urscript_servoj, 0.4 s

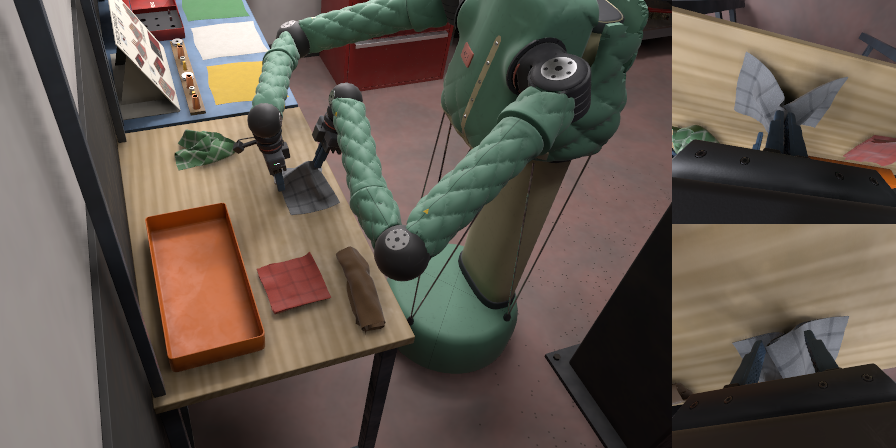R joints 63 31 -74 105 -104 100 71, 687 -31 908, -15 0 -99, 0 -100 0, 55. L joints 68 28 -86 128 50 -99 96, 571 -33 944, 34 0 -94, 0 100 0, 4. Torso joints 733. Base. Camera 967 1176 2011, -25 -65 -72, -95 31 5
servoj([1.1033, 0.5345, -1.2988, 1.8400, -1.8211, 1.7369, 1.2479]) # right
rq_move(126) # right
servoj([1.1900, 0.4905, -1.5086, 2.2415, 0.8783, -1.7294, 1.6748]) # left
rq_move(246) # left
set_torso([0.733])
set_base([0.000, 0.000, 0.0000])

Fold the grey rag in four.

servoj([1.1161, 0.5188, -1.3166, 1.8266, -1.8141, 1.7719, 1.2401]) # right
rq_move(157) # right
servoj([1.1897, 0.4909, -1.5085, 2.2417, 0.8780, -1.7285, 1.6746]) # left
rq_move(255) # left
set_base([0.000, 0.000, 0.0003])
